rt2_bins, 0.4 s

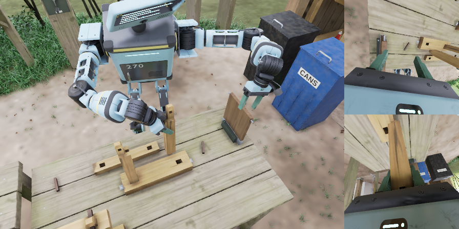R 552 84 310, -15 56 -81, -97 -26 0, 45. L 497 459 330, 20 -27 -94, 19 -93 31, 71. Base. Camera 1094 42 1071, -63 7 -78, 13 99 -1

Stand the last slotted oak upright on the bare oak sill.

0 149 149 123 126 128 128 174 128 128 128 128 128 128 91 128 128 128
